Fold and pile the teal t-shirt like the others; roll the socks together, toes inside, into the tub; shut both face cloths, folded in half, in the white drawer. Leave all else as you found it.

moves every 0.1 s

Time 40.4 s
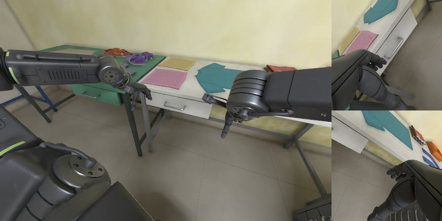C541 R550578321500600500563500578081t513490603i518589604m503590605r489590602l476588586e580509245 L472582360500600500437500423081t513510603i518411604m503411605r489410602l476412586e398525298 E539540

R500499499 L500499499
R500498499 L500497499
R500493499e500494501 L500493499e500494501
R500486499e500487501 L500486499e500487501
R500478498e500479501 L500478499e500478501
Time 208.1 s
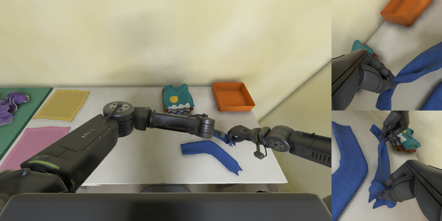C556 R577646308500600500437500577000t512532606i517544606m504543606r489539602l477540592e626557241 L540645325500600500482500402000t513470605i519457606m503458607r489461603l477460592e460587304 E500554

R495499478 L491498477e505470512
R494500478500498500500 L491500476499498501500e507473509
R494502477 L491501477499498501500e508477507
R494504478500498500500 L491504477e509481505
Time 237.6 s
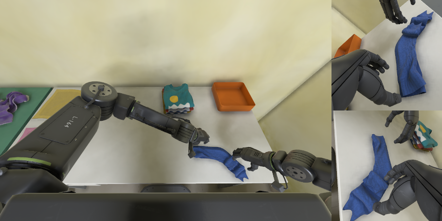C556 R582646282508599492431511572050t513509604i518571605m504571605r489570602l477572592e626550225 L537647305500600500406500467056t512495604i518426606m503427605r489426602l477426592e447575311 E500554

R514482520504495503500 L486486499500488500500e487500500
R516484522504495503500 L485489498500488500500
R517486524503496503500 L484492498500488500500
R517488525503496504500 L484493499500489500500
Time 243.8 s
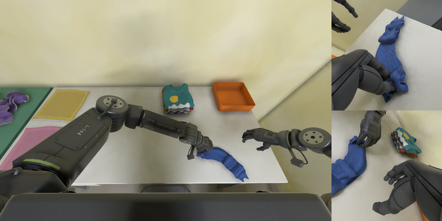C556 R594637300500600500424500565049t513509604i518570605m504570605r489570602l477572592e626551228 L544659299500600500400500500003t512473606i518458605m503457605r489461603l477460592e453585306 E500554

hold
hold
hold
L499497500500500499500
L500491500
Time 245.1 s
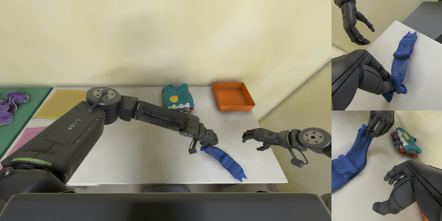C556 R594637300500600500424500565049t513509604i518570605m504570605r489570602l477572592e626551227 L546642301507600500400507500003t510473606i514458605m504457605r489461603l477460592e449578309 E500554

L502464503500500495500e494479507
L501463504500500495500e493481506
L500462505500500494500e491480506
L499461506500500494500
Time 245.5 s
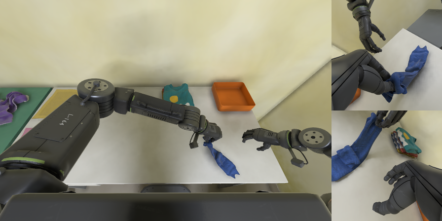C556 R594637300500600500424500565049t513509604i518570605m504570605r489570602l477572592e626550227 L547630302512599500401512500003t510473606i514458605m504457605r489461603l477460592e447572311 E500554

L498461507500500493500
L497461506500500493500
L496461507500500493500
L495462507500500494500
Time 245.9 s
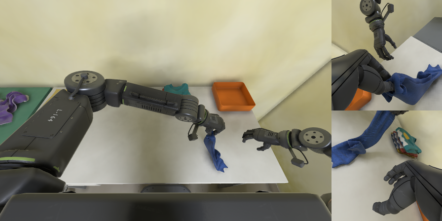C556 R594637300500600500424500565049t513509604i518570605m504570605r489570602l477572592e626550227 L546617305520598500402520500002t510473606i514458605m504457605r489461603l477460592e442566312 E500554

L494462508500500494500
L493463508500500493500
L492463508500500493500
L491464507500500493500e484482500
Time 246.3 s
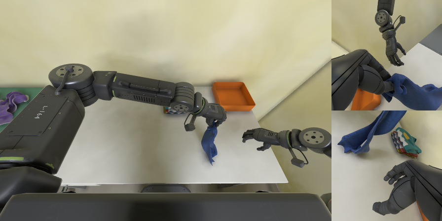C556 R594637300500600500424500565049t513509604i518570605m504570605r489570602l477572592e626550227 L545606307526597500403526500002t510473606i514458605m504457605r489461603l477460592e437561313 E500554

L491465507500500493500
L490467506500500494500
L490468506500500494500
L489470506500500494500
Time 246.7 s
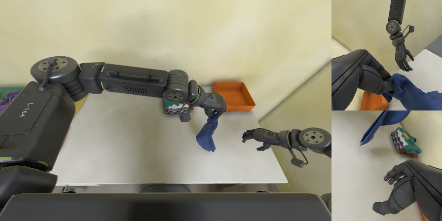C556 R594637300500600500424500565049t513509604i518570605m504570605r489570602l477572592e626551227 L542594310534594500406534500002t510472606i514458605m504457605r489461603l477460592e432556312 E500554

L490472506500501494500
L490474505500500495500
L491476505500500495500
L492478504500500496500
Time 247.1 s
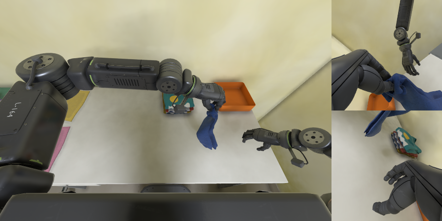C556 R594637300500600500424500565049t513509604i518570605m504570605r489570602l477572592e626551227 L539586312539592500408539500002t510472606i514458605m504457605r489461603l477460592e427553312 E500554

L493481503500500496500
L493484502500500497500
L495490501
hold
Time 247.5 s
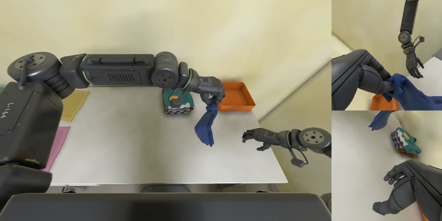C556 R594637300500600500424500565049t513509604i518570605m504570605r489570602l477572592e626551227 L538581313542591500409542500002t510472606i514458605m504457605r489461603l477460592e424552311 E500554

hold
L499499499
hold
hold
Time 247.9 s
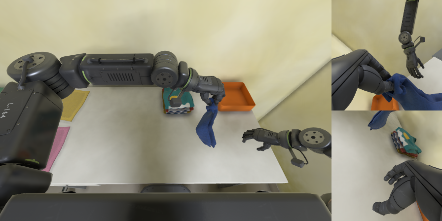C556 R594637300500600500424500565049t513509604i518570605m504570605r489570602l477572592e626551227 L538581314542591500409542500002t510472606i514458605m504457606r489461603l477460592e424552311 E500554

hold
hold
hold
hold
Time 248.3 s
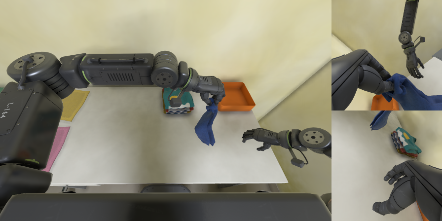C556 R594637300500600500424500565049t513509604i518570605m504570605r489570602l477572592e626551227 L538581314542591500409542500002t510472606i514458605m504457606r489461603l477460592e424552311 E500554

hold
hold
hold
hold
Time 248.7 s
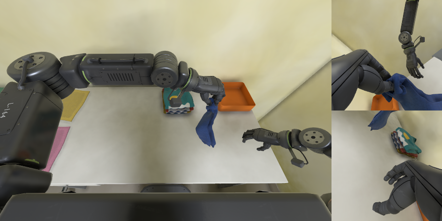C556 R594637300500600500424500565049t513509604i518570605m504570605r489570602l477572592e626551227 L538581314542591500409542500002t510472606i514458605m504457606r489461603l477460592e424552311 E500554

hold
hold
hold
hold
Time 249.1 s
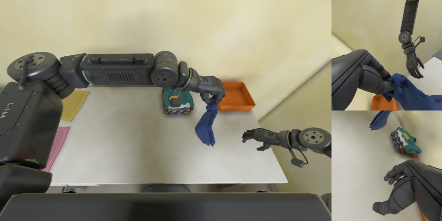C556 R594637300500600500424500565049t513509604i518570605m504570605r489570602l477572592e626551227 L538581314542591500409542500002t510472606i514458605m504457606r489461603l477460592e424552311 E500554

hold
hold
hold
hold
hold
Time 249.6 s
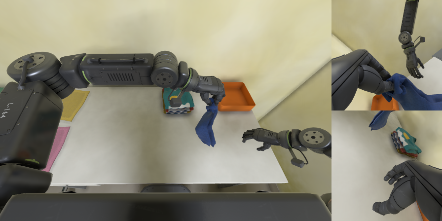C556 R594637300500600500424500565049t513509604i518570605m504570605r489570602l477572592e626551227 L538581314542591500409542500002t510472606i514458605m504457606r489461603l477460592e424552311 E500554

hold
hold
L502504500
L505509500500501500500
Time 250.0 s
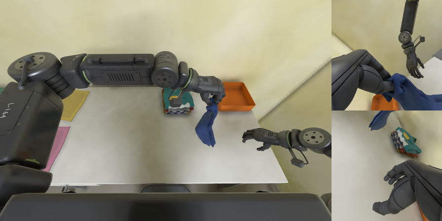C556 R594637300500600500424500565049t513509604i518570605m504570605r489570602l477572592e626551227 L538581314542591500409542500002t510472606i514458605m504457606r489461603l477460592e424553311 E500554

L508514501500501501500
L510516502500501501500e512506503
L510518502500501502500
L509519502500501502500
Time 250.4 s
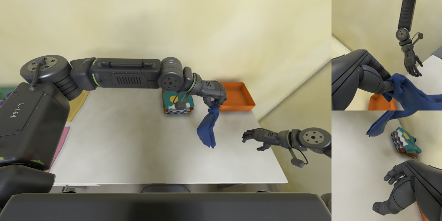C556 R594637300500600500424500565049t513509604i518570605m504570605r489570602l477572592e626551227 L542587315540591499409540501002t510472606i514458605m504457606r489461603l477460592e428555312 E500554

L508519502500501502500
L506519502500501502500
L504520502501502502500
L501521502501502502500
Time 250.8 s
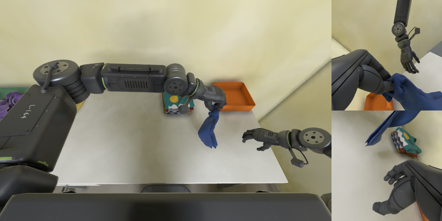C556 R594637300500600500424500565049t513509604i518570605m504570605r489570602l477572592e626551227 L544594316538592498408538503002t510472606i514458605m504457606r489461603l477460592e431558312 E500554

L497521502501502502500
L494521502500502503500
L490521502500502503500
L487521502500502503500
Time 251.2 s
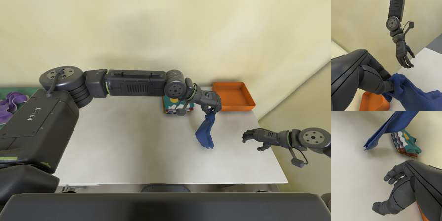C556 R594637299500600500424500565049t513509604i518570605m504570605r489570602l477572592e626551227 L542601317535594497407535505002t510472606i514458605m504457606r489461603l477460592e432562312 E500554

L484522502501502503500
L481522502501503504500e491508497
L480522501500502504500
L479522501500502504500
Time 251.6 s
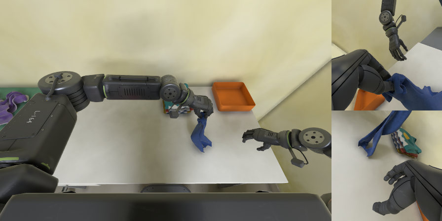C556 R594637299500600500424500565049t513509604i518570605m504570605r489570602l477572592e626550227 L536608318531595497405531508002t511472606i514458605m504457606r489461603l477460592e428565311 E500554

L479522501500501504500
L479522501501501504500
L479522501500500504500
L480521501500500504500
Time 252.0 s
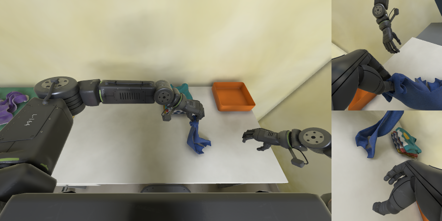C556 R594637299500600500424500565049t513509604i518570605m504570605r489570602l477572592e626551227 L530615318527596497404528509002t511472606i514458605m504457605r489461603l477460592e424568309 E500554

L480521502500500504500
L480521502501500505500
L480522502501500505500
L480522501501500505500e491503496
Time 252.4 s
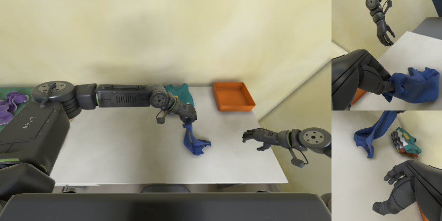C556 R594637300500600500424500565049t513509604i518570605m504570605r489570602l477572592e626551227 L523623319522598498403522509002t511472606i514458605m504457605r489461603l477460592e421571308 E500554

L480522501500500504500e492504496
L480521502500500504500
L480521502500500504500
L481521502501499504500
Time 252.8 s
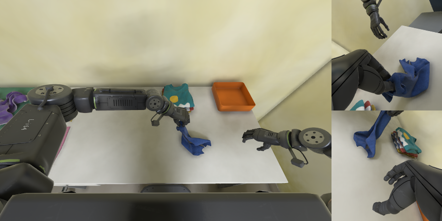C556 R594637300500600500424500565049t513509604i518570605m504570605r489570602l477572592e626551227 L517631320517598498402518509002t511472606i514458605m504457605r489461603l477460592e418572306 E500554

L481521502501499504500
L481521502501498504500
L480521501500499504500
L480520501500498504500
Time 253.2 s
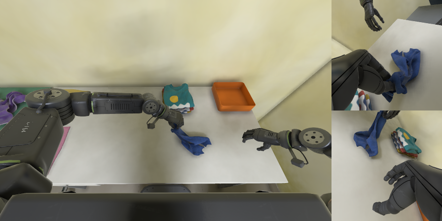C556 R594637300500600500424500565049t513509604i518570605m504570605r489570602l477572592e626551227 L511637321514599499401514507002t511472606i514458605m504457605r489461603l477460592e415574304 E500554

L480519501500499504500
L480519502501498504500
L481518502
L481517502500498503500
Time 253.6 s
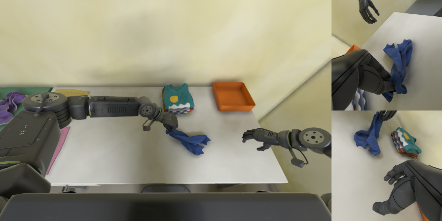C556 R594637300500600500424500565049t513509604i518570605m504570605r489570602l477572592e626551227 L504644322509600499401509505002t511472606i514458605m504457605r489461603l477460592e412576302 E500554

L481516501500499503500
L481515501500499504500e494500497
L481515501501499504500e494499497
L481513501501498503500
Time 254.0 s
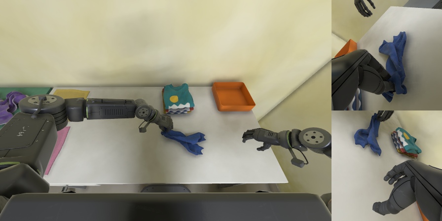C556 R594637300500600500424500565049t513509604i518570605m504570605r489570602l477572592e626551227 L498649323505600499400505504002t511472606i514458605m504457605r489461603l477460592e410577301 E500554

L481513500500498503500
L482512500500498503500
L483511500
L483510500500498503500
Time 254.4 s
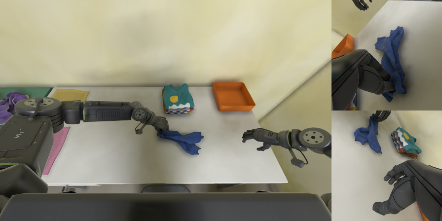C556 R594637300500600500424500565049t513509604i518570605m504570605r489570602l477572592e626551227 L493653323503600500400503502002t511472606i514458605m504457605r489461603l477460592e408578299 E500554

L484509500
L486508500500499502500
L490505500
hold
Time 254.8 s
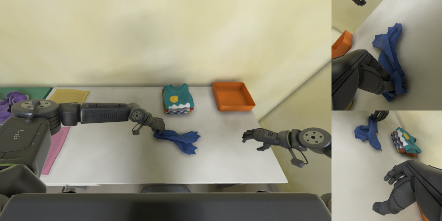C556 R594637300500600500424500565049t513509604i518570605m504570605r489570602l477572592e626551227 L488656324500600500400500501002t510472606i514458605m504457605r489461603l477460592e406579298 E500554

hold
L499500499
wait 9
L499499499
L501494499
L503489499
